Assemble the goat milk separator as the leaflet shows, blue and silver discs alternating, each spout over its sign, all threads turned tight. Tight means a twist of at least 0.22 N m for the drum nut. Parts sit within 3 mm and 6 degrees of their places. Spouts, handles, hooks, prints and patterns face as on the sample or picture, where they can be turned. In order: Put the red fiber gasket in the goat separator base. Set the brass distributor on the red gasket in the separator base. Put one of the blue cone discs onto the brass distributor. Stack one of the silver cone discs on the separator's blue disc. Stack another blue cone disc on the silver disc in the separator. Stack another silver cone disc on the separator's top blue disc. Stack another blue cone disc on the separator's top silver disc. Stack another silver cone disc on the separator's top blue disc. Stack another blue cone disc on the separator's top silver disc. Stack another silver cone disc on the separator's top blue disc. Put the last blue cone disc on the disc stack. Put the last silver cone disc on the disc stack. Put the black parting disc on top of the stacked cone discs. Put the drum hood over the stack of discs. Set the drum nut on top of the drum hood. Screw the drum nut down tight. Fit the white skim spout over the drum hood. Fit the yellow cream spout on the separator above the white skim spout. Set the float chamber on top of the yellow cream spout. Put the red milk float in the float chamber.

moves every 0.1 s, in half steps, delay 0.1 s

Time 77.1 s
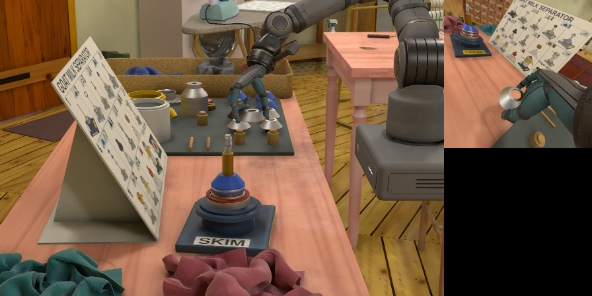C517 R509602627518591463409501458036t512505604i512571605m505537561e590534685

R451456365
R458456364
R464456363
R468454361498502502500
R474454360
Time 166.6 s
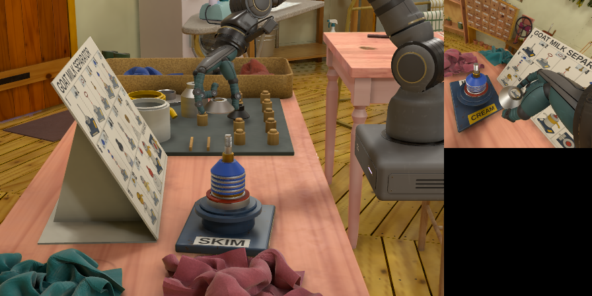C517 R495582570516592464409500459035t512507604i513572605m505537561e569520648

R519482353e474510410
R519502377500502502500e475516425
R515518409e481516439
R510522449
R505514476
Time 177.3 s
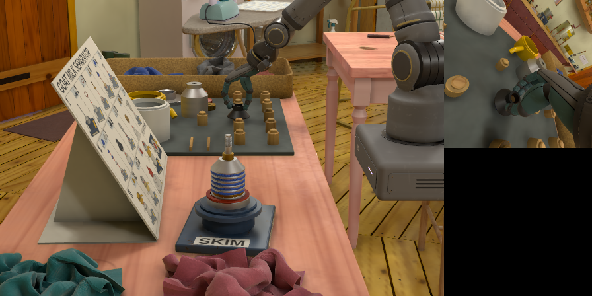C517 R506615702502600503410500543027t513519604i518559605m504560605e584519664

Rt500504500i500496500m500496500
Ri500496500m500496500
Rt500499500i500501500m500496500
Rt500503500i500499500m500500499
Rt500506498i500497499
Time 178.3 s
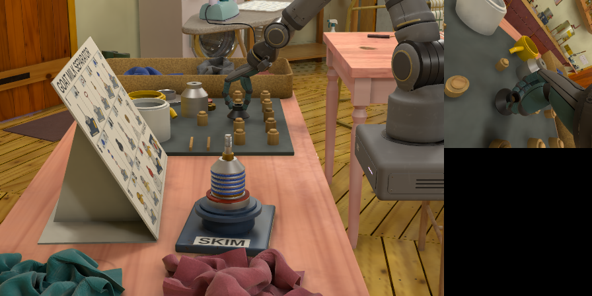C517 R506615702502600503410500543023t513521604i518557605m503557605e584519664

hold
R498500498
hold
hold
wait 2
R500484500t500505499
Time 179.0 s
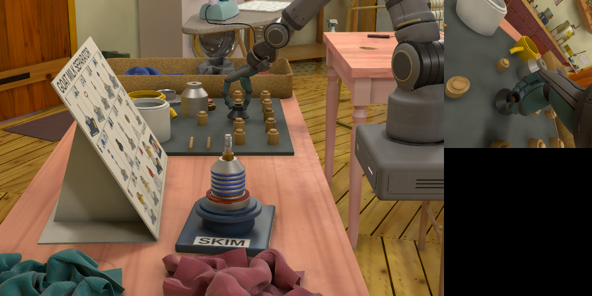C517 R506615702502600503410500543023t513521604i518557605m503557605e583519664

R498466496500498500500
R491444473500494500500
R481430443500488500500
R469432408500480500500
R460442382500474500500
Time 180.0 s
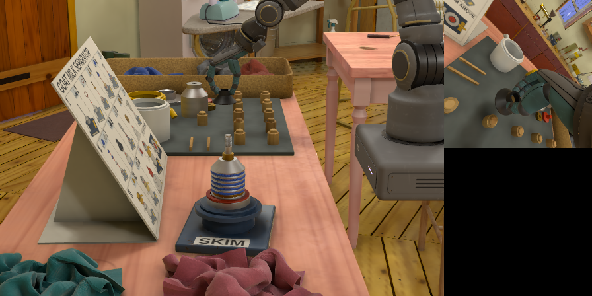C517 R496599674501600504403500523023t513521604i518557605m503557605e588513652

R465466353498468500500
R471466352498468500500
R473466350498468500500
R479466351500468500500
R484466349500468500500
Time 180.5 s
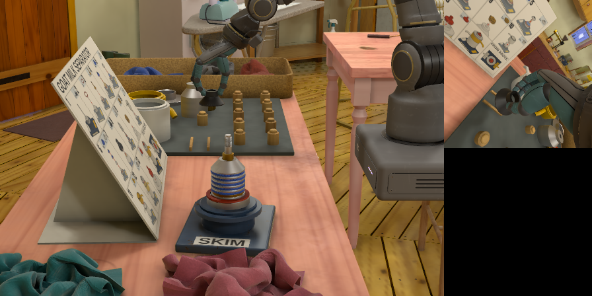C517 R490592645500600504400500502023t513521604i518557605m503557605e587512647

R488466350500468500500
R492466350500468500500
R496466350498468502500
R501466351498468502500
R505466352498468500500e462512494
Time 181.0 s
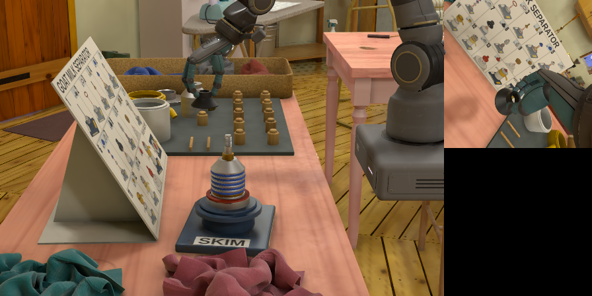C517 R487585615499600504402500480023t513521604i518557605m503557605e583513643

R510466350500468500500e457514493
R514466351500468500500t501506499m500498499
R518466351498468500500
R524466352498470500500
R528466352498470500500
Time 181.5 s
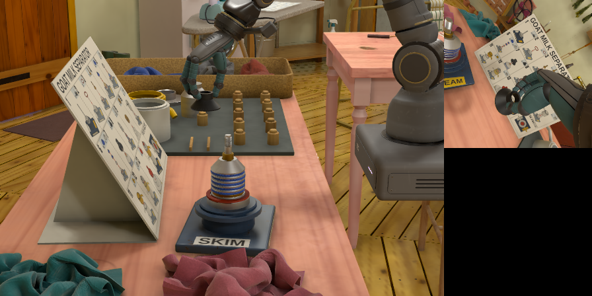C517 R489579585498600504409500459022t513522604i518557605m503557605e575515641

R532468353500470500500
R533468353500468502500
R535476355500468502500
R537484361498470500500
R532504385498476500500
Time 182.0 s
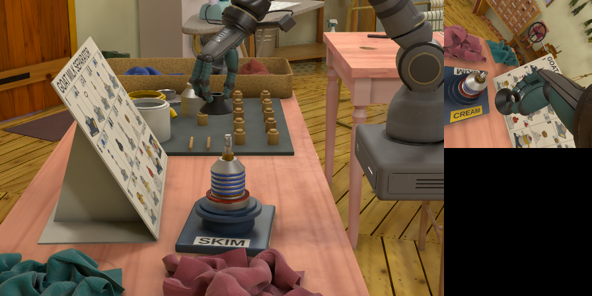C517 R495573556497600504419500441022t513522604i518557605m503557605e566520633

R522520416498482500500e466532460
R512522451
hold
hold
hold
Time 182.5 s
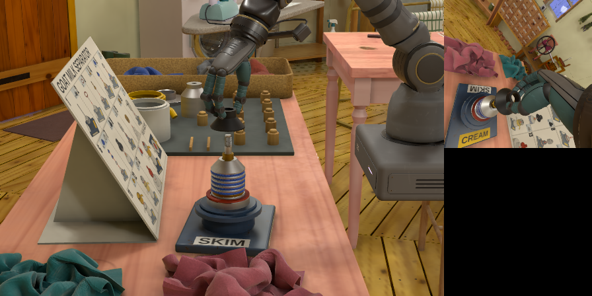C517 R499575539497600503427500432022t513522604i518557605m503557605e560526625

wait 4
R500498504
hold
hold
R500498504
hold
hold
hold
R500516502502500500500
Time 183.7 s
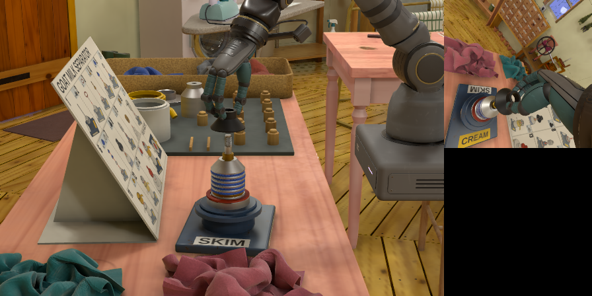C517 R499575540497600503427500432022t513522604i518557605m503557605e560526625

R500536502504500500500
R500562502
R500574502
R500570504
R502554502
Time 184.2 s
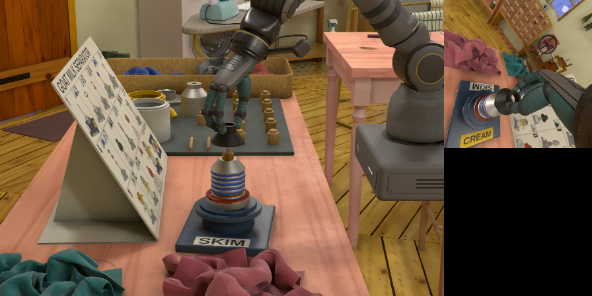C517 R499583540497600504427501432022t513522604i518557605m503557605e559527624

R500538502t499505499
R500528502t499504499
R500518502t500501500i500499500m500499500
R500510502t501500500i500501500m500501500
Rt501499500i500502500
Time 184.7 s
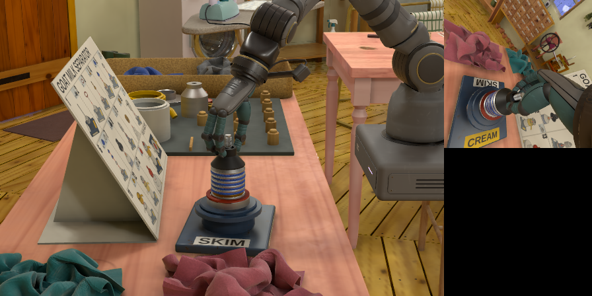C517 R499591540497600504427501432023t513521604i518557605m503557605e558528623

Rt500498500i500502500m500502500
Rt500497500i500503500m500503500
Rt500494500i500506500m500506500
Rt500493500i500507500m500507500
hold
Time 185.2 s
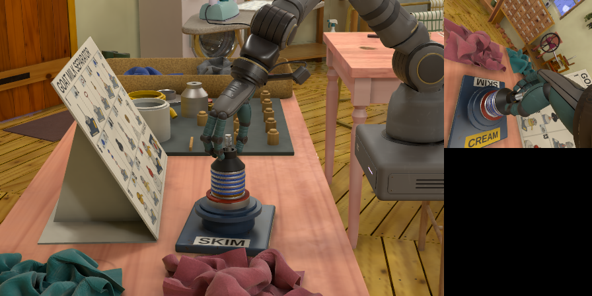C517 R499592540497600504427501432033t513516605i518563605m503562605e558528623

Rt499497500m500503500
hold
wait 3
R500474502t500495500i500505500m500505500
R499448506t500494500i500506500m500506500
R495424528500504500500
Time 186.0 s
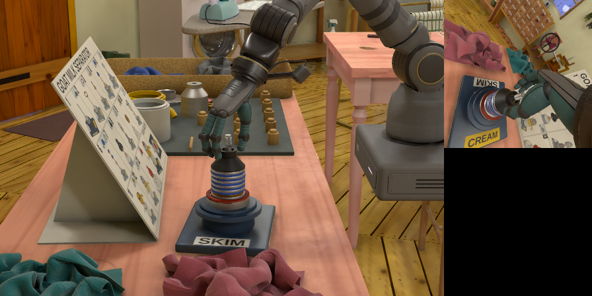C517 R499590540497600504427501432046t512510605i518569605m503569605e558528623

R489418557500510500500t500497500
R481438594500516500500e534464554
R476466622500522500500e543462565
R473492642500526498500
R472506650500528498500
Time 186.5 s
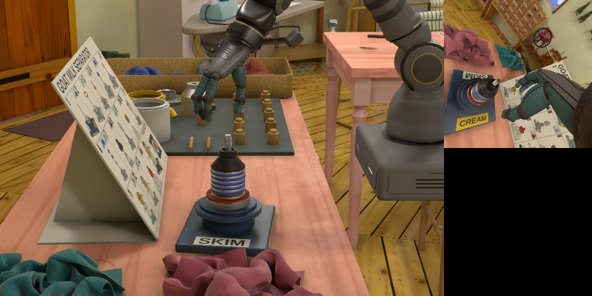C517 R496579554497600504421500438053t512506605i518572605m503572605e563522631

R472512652500530498500
R472514654500530500500
R472514654500530500500
R474514654500528500500
R474514654500528500500
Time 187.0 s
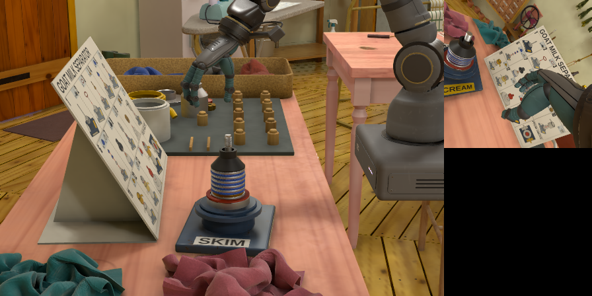C517 R490581586498600504410500457053t512506605i518572605m503572605e576515642

R476514652500528500500e535490528
R476514652500530500500
R478514654500530500500
R478512654500530500500
R480514655500528500500
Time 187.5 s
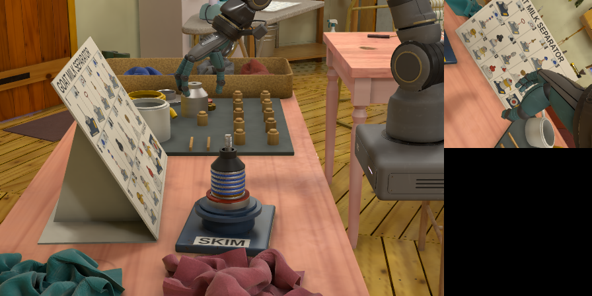C517 R486584616499600504403500475053t512506605i518572605m503572605e582514647

R482512655500528500500
R482514653500528500500
R482514653500530500500
R484514653500530500500
R484514653500530500500e490518547
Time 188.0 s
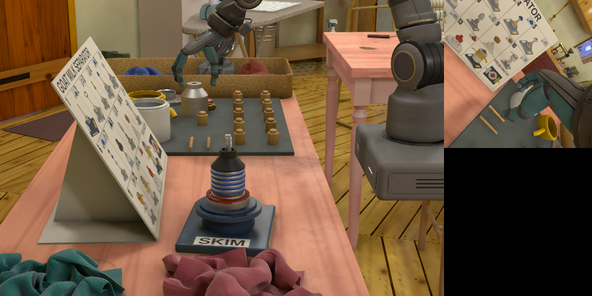C517 R482587646500600503400500495053t512506605i518572605m503572605e582515653

R486514655500528500500
R488514656500528500500
R488514656502528500500
R488514654502530500500
R490516654502530500500
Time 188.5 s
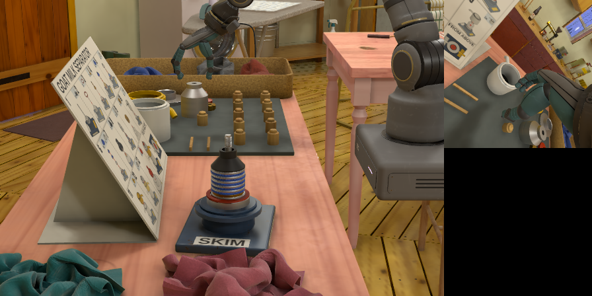C517 R480589673501600503401500512053t512506605i518572605m503572605e581519661

R490516654500530500500
R492516654500528500500
R492516652500528500500
R493518646502528500500e474554551
R494524622502524500500e475552545
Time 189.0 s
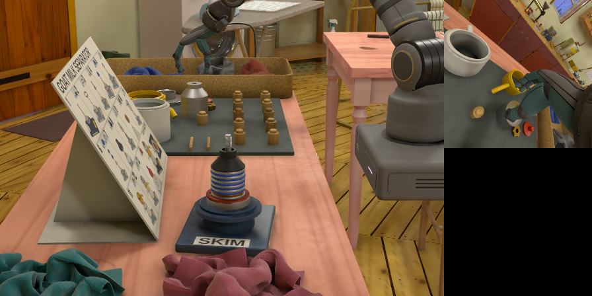C517 R478592704501600503405500531053t512506605i518572605m503572605e576526671

R495526594502518502500e480544536
R497520558
hold
R501504510500502500500
hold
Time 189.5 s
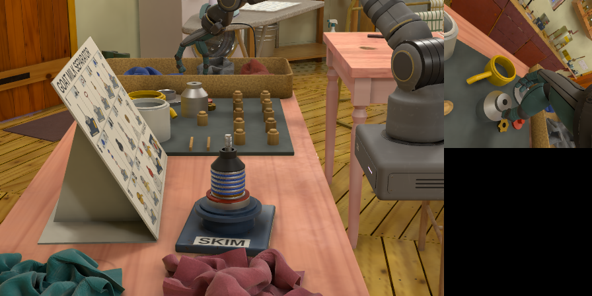C517 R477596719501600503408500540053t512506605i518572605m503572605e572534677

R500500500
hold
R498502500
R498518500
R498536500502500500500
R500548500
R500552500
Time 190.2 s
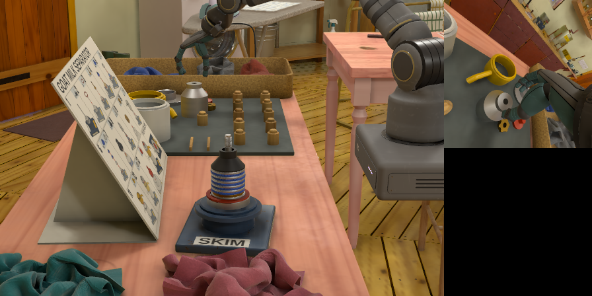C517 R477599719501600503409500541053t512506605i518572605m503572605e571535678

R500538498
hold
hold
Rt500502500i500497500m500497500
Rt500505500i500494500m500495500
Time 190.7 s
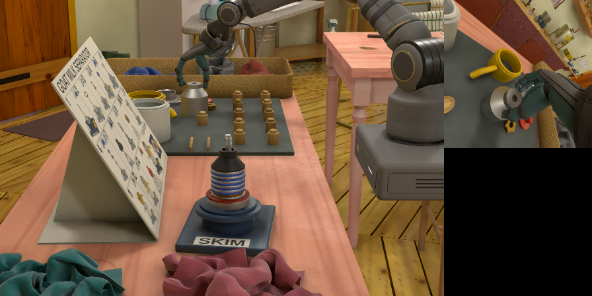C517 R477605719501600504409500541053t512506605i518572605m503572605e570536678

hold
Rt500504500i500495500m500495500
Rt500504500i500495500m500495500
Rt500504500i500495500m500495500
Rt500504500i500495500m500495500
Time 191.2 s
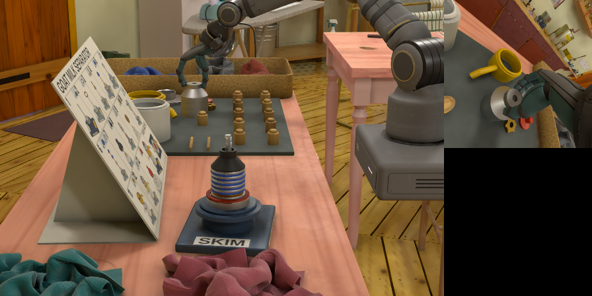C517 R477605719501600504409500541041t513512605i518565605m503565605e570536678

Rt500504500i500496500m500495500
Rt500499500i500501500m500495500
Rt500502500i500499500m501500500
Rt501507499i499496500
Rt501511498i499494499m500499499
Rt501509498
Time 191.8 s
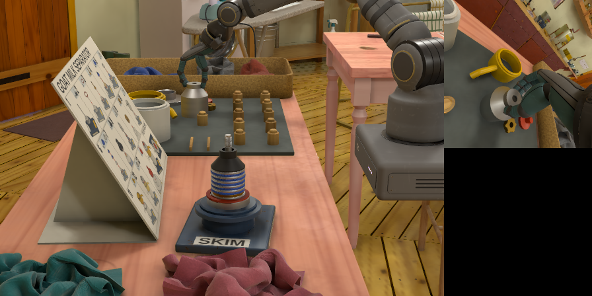C517 R477605719501600504409500541034t513514605i518561606m504561605e570536678

Rt500509499i500493499m500496499
hold
hold
Ri500494499
hold
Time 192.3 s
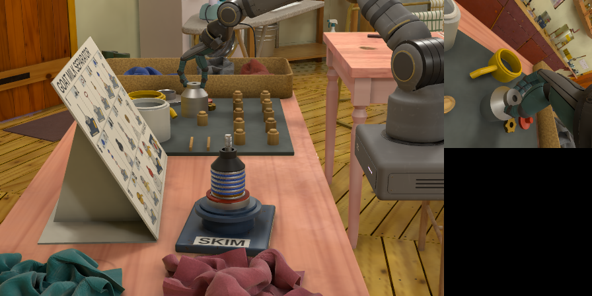C517 R477605719501600504409499541033t512514605i518560606m504560605e570536678

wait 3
R500500498
hold
hold
R500500498
hold
hold
R498486498
R498466496t502510499
R500436482500498500500
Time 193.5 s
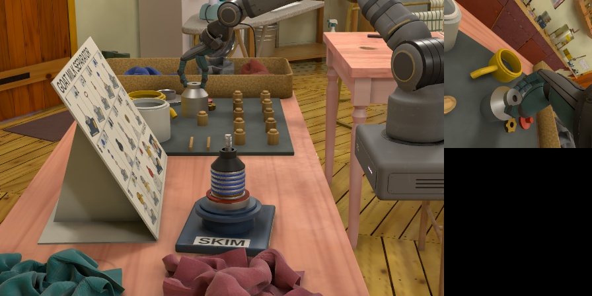C517 R477604718501600504409500541033t512514605i518560606m504560605e571535678

R503412460500494500500
R504406428500486500500
R504414398500480500500
R507430376500476500500
R508446362500474498500
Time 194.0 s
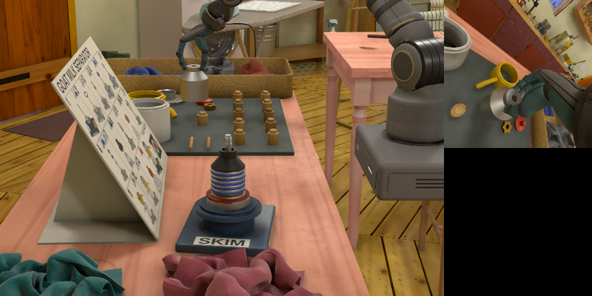C517 R478590709501600504406499535033t513514605i518560606m504560605e574529673

R509458356500474498500
R507466354500474500500e530462453
R507470354498472500500
R509472354498472500500
R511472352500472500500
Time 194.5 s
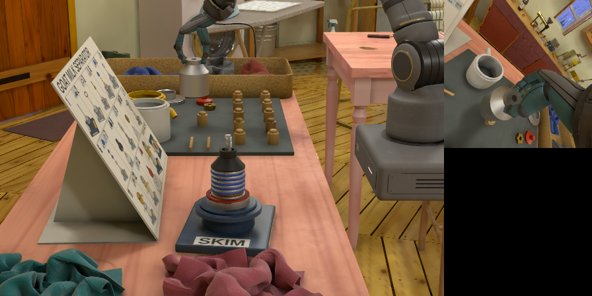C517 R479582682500600504402499519033t513515605i518560606m504560605e581519663

R511472352500472500500
R513472353500472500500
R513472355498472500500
R515470355498472500500
R515472355500472500500
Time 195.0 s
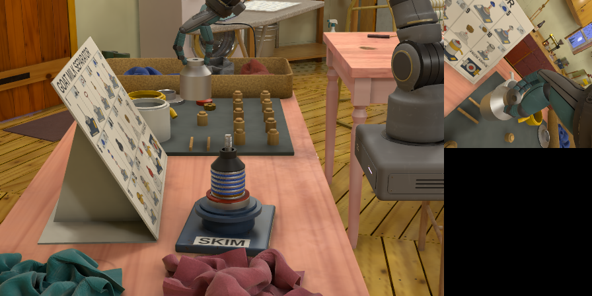C517 R481576653499600504400499500033t513515605i518560606m504560605e585514653

R517470353500472500500
R517472353500472498500t500510498e503494472
R519472353500472498500e498496480
R519472355498472500500
R521470357498474500500
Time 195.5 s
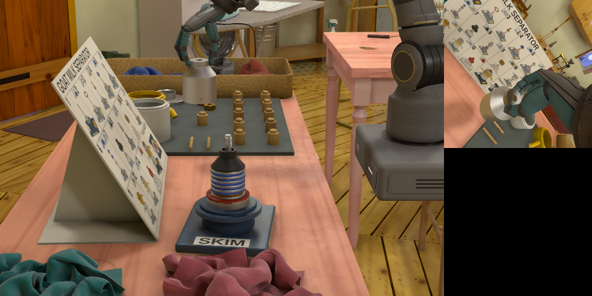C517 R485571621499600505402500479033t513515605i518560606m504560605e586512645

R521470355498472500500
R523470356500472500500
R523472356500472500500
R523472356500472500500
R525472356498472500500
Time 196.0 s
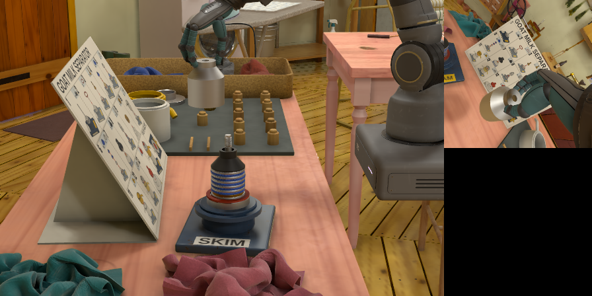C517 R489565592498600504408500461033t513515605i518560606m504560605e580513642

R525470356498472500500
R527470356498474500500
R527472358500474502500e436532458
R529474356500472502500e436536448
R529480358500472502500
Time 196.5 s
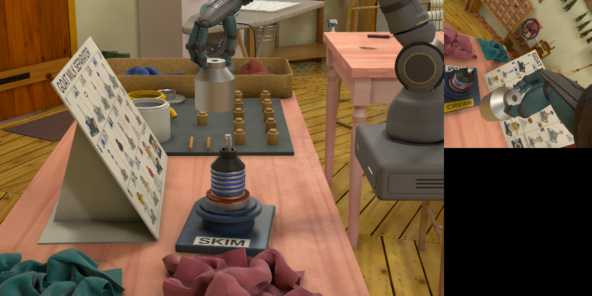C517 R494560567497600503416500446033t513515605i518560606m504560605e571517637

R528490362498474500500
R523508388498478500500
R518522420498484500500
R509522455
hold
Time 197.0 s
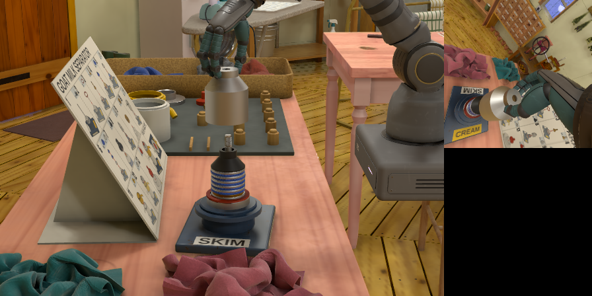C517 R499560541497600503426499432033t513515605i518560606m504560605e561525624

hold
hold
hold
hold
hold
R502496504
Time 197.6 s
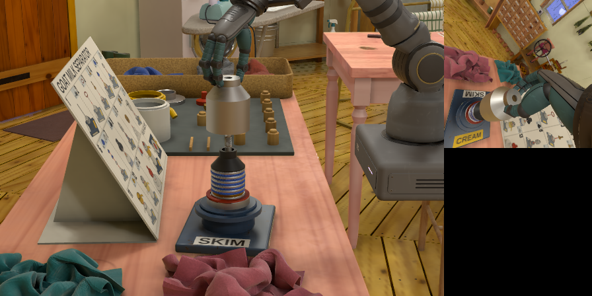C517 R499561539496600502427499432033t513515605i518560606m504560605e561526623

hold
hold
R500496504
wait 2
R500520504
R500544504498500500500
R500574504
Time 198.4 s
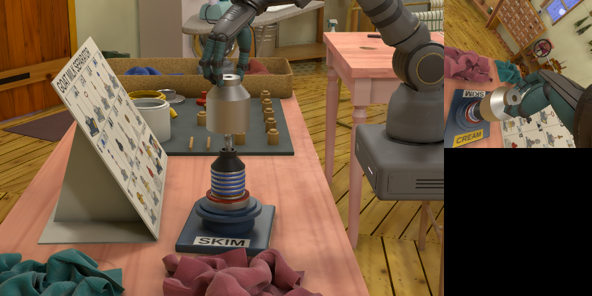C517 R499563539496600502427499432033t513515605i518560606m504560605e561525624

R500592504
R500600504
R500596502
R500580504
R500562502
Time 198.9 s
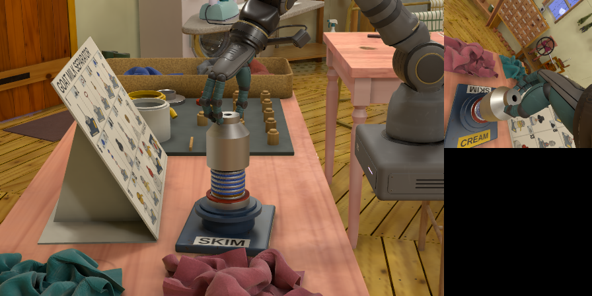C517 R499579540496600502427498432033t513515605i518560606m504560605e560526625

R500548502e488510501
R500538502t500507499i500495499m499498500
R500526502t500502500i500498500m500499500
Rt500499500i500501500m500501500
Rt500499500i500501500
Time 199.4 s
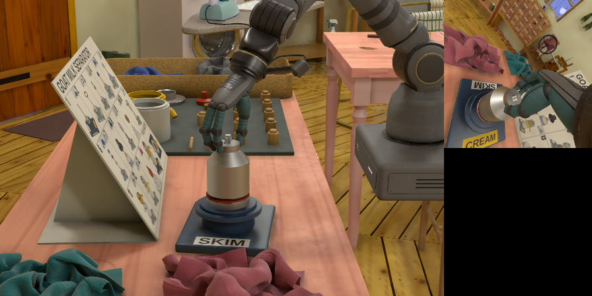C517 R499590539496600501427498432034t513514605i518561606m503560605e558528625

Rt500498500i500502500m500502500
Rt500498500i500503500m500503500
Rt500495500i500507500m500507500
Rt500492500i500510500m500510500
Rt500495500
hold
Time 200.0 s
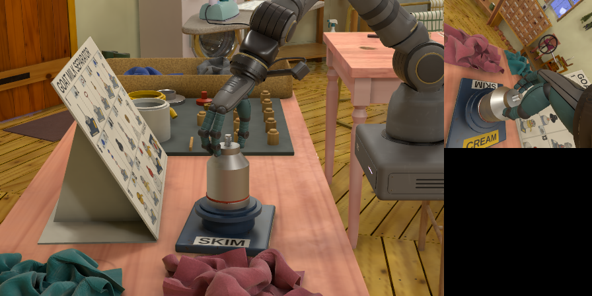C517 R499590539496600501427498432051t512507605i518571606m503570605e558528625

hold
hold
R500474504
R496452514
R482446548500504500500
R467456589500508500500t500503500i499499500m500497500
